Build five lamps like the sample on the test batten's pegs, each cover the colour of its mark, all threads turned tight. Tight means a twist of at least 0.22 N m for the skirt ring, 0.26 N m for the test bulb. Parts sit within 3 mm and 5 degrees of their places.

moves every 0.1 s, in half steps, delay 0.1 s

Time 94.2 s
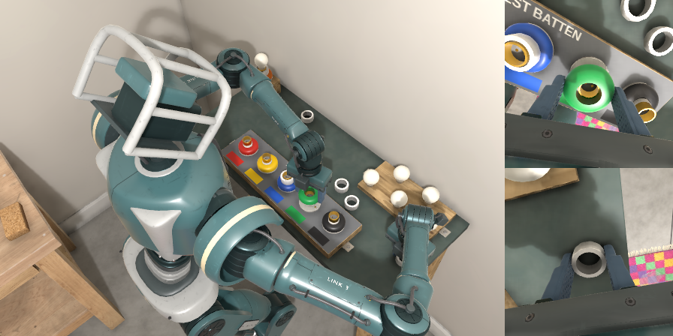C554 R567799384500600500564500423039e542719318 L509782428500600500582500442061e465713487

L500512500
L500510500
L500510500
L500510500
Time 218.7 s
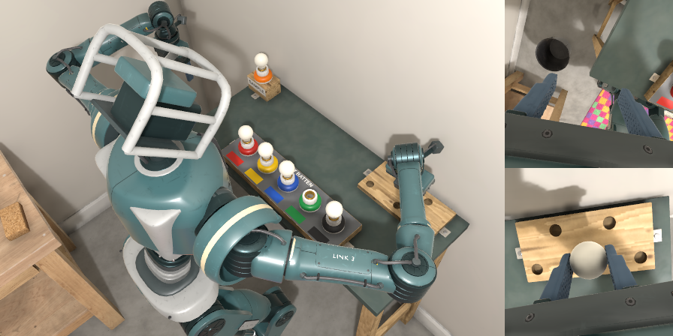C554 R573777426522595522572500430042e549717339 L416752528500600500579500439080e348712499

R394482503500472500500e499488489
R395482501500472500500
R395484501499474502500
R394484503500474503500
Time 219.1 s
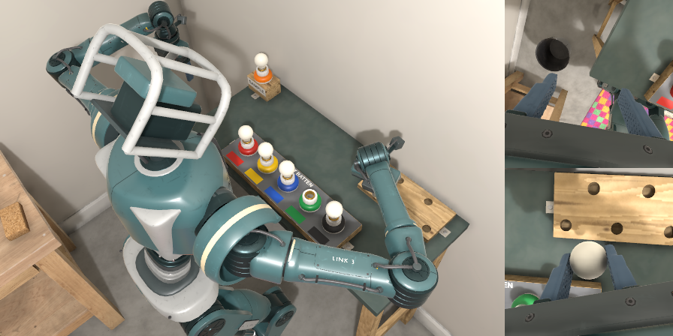C554 R548772426517595526585499448042e549715337 L416752528500600500579500439080e348712499

R395482504500474503500
R395482501500474500500
R395482501500474500500
R399484502499474502500
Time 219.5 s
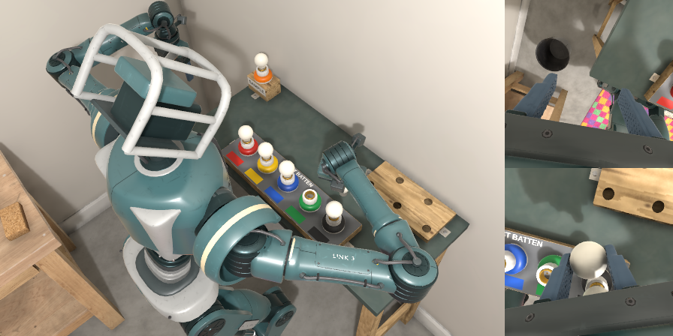C554 R526768426511595529594500465042e550715342 L416752528500600500579500439080e348712499

R409488503499476502500
R433504502500482500500
R460518501500488500500
R482516500
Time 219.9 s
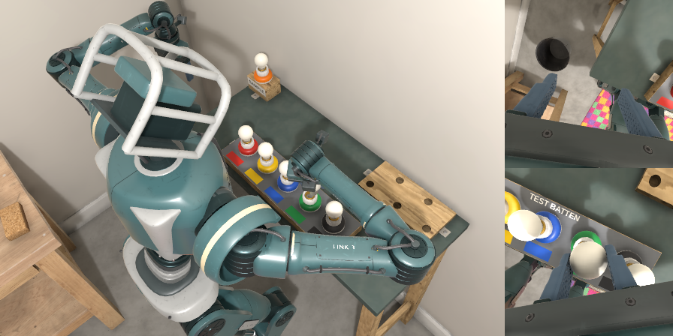C554 R509767426507595530598500480042e551717350 L416752528500600500579500439080e348712499

R496506499
R500502500500498500500
hold
hold
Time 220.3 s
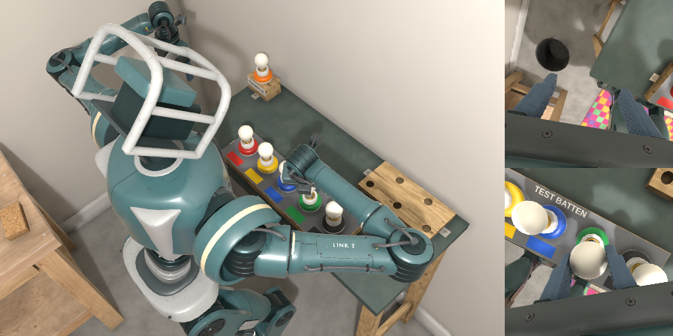C554 R507769426506595530598500482042e551717350 L416752528500600500579500439080e348712499

hold
R502504501
R503508503
R505510504
R505510507
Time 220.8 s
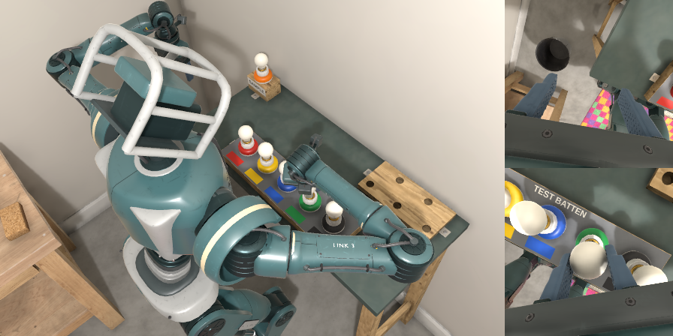C554 R508770427506595530598500482042e551717350 L416752528500600500579500439080e348712499

R504508508
R502508507
R501510506
R500510503
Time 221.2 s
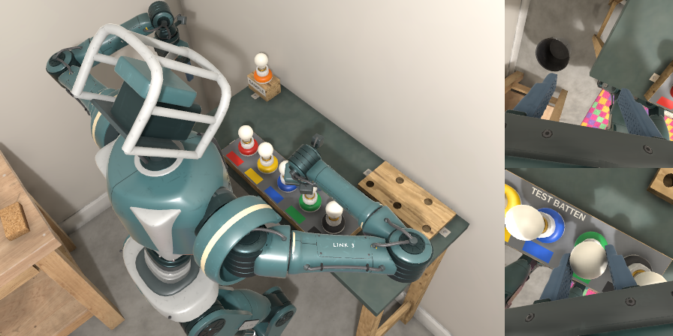C554 R509772428506595530598500482042e551719351 L416752528500600500579500439080e348712499

R500508500
R500508497
R500508497
R498508499
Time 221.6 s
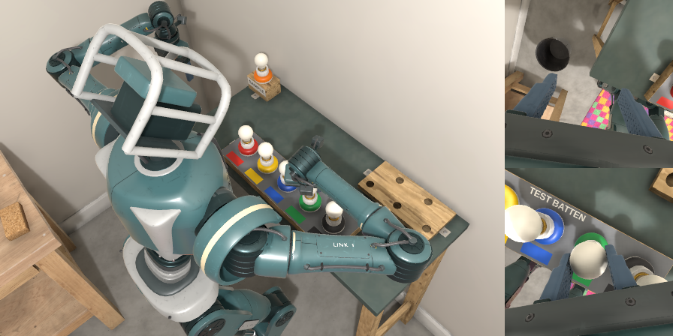C554 R509774428506595531598500482042e550720350 L416752528500600500579500439080e348712499

R500506500
hold
hold
R503500500501524498500
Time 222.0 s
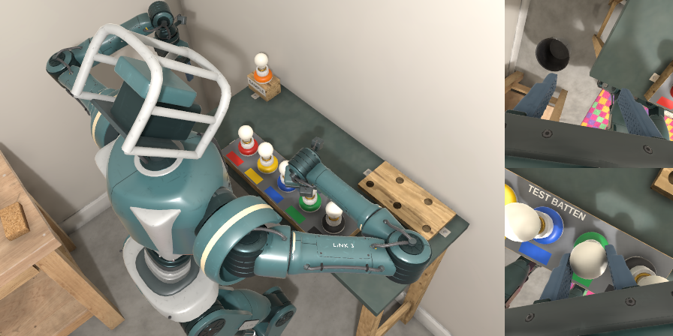C554 R508775428505595530598500482042e550720351 L416752528500600500579500439080e348712499

R503502500501552498500e500508528
R503502500500580500500
R504502498500598500500
R503502497501608498500
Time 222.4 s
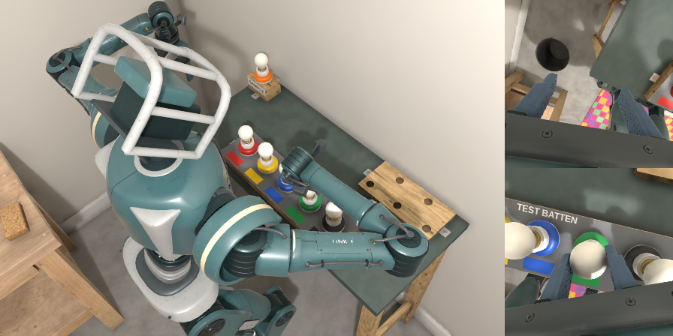C554 R509775428518595525582500443042e549723360 L416752528500600500579500439080e348712499

R503502497501612498500e487516572
R503502497501612498500e492476572
R503502497501608498500e496440567
R501502496501586498500e497434550
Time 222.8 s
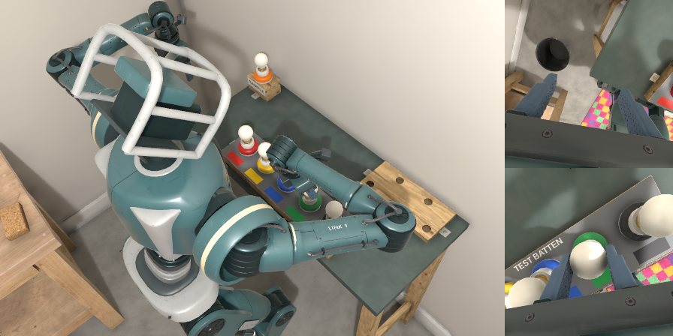C554 R509775428531595505515500401042e547720375 L416752528500600500579500439080e348712499

R501502496501564498500e496452533
R500500497500544500500e499470517
R501500498500528500500e497478513
R501500498500514500500
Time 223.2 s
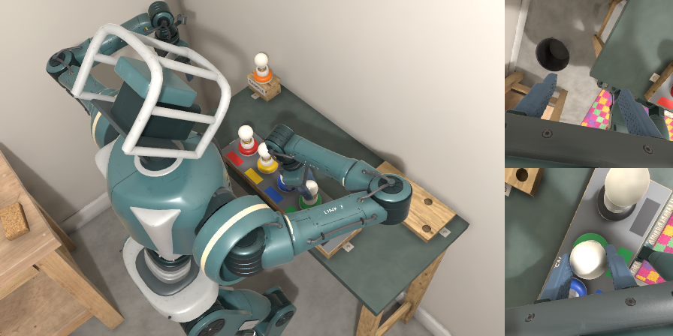C554 R509775427530595492474500403042e547712380 L416752528500600500579500439080e348713499

hold
hold
hold
R500500500500504500513
hold
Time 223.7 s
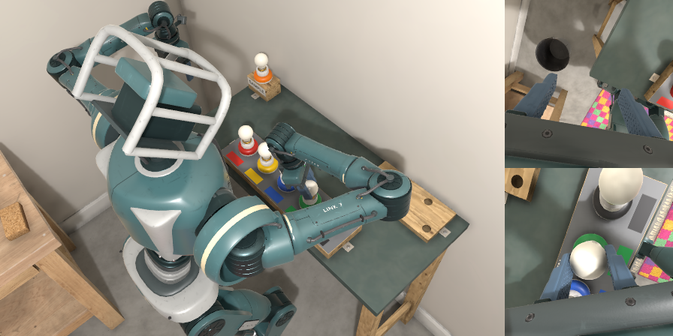C554 R509775427530595491471500404041e547711380 L416752528500600500579500439080e348713499

R498500499500502500500
hold
R500498500
R500486500
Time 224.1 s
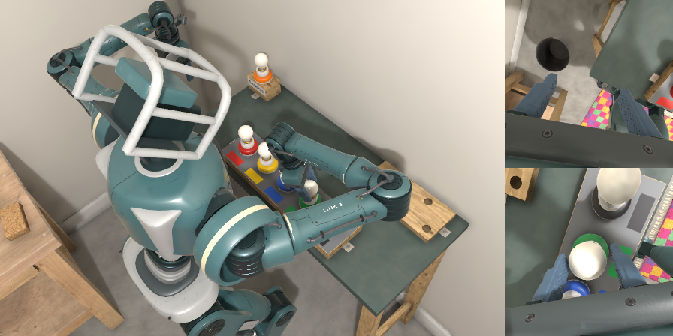C554 R509775427530595490470500405054e547711380 L416752528500600500579500439080e348713499

R500468500502500501500
R497448500504500508500
R497436497504500517526
R500428482506498524500
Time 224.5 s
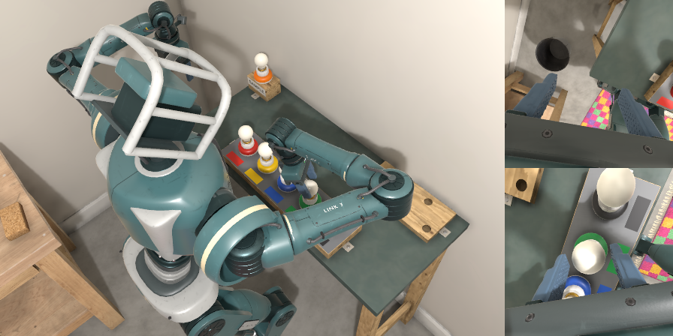C554 R509767427526596492470500405055e548707377 L416752528500600500579500439080e348713499

R504430464508498528500
R508446450509500526500
R510466444508500522500
R509482448506498518500
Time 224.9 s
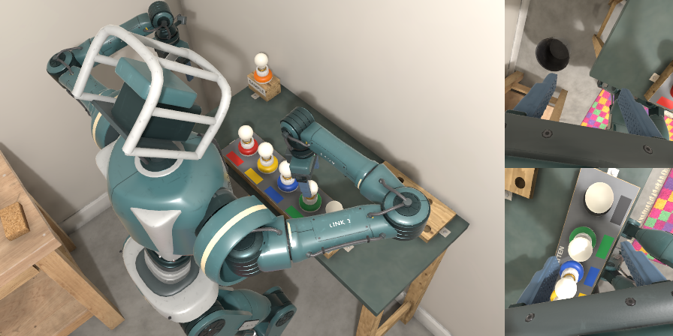C554 R510754419508600498471500404080e551704357 L416752528500600500579500439080e348713499

R506490461503498513500
R504496480501500508500
hold
hold
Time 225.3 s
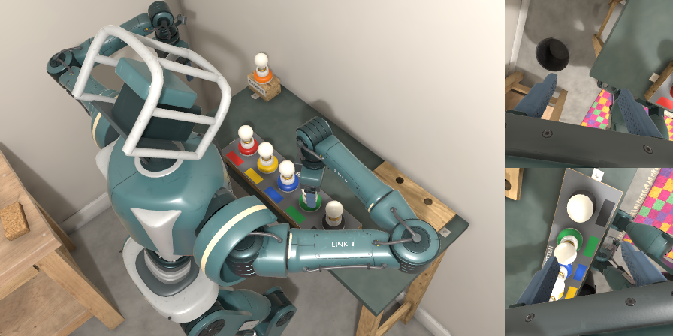C554 R511752412500600500472500404080e551705348 L416752528500600500579500439080e348713499

R500500500
hold
hold
hold
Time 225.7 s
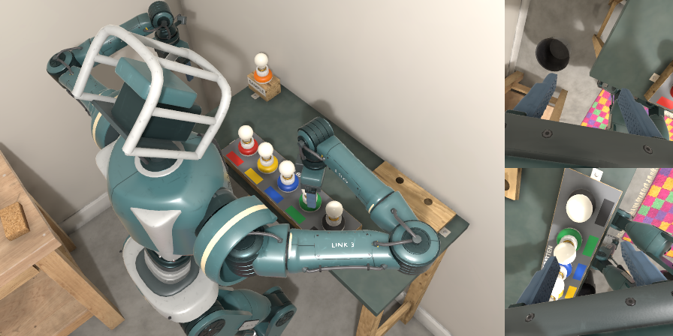C554 R511752412500600500471500404080e551705348 L416752528500600500579500439080e348713499

hold
hold
hold
hold
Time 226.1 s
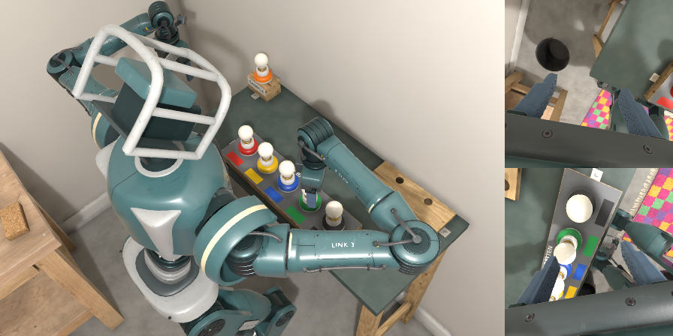C554 R512752412500600500471500404080e551705348 L416752528500600500579500439080e348713499

done
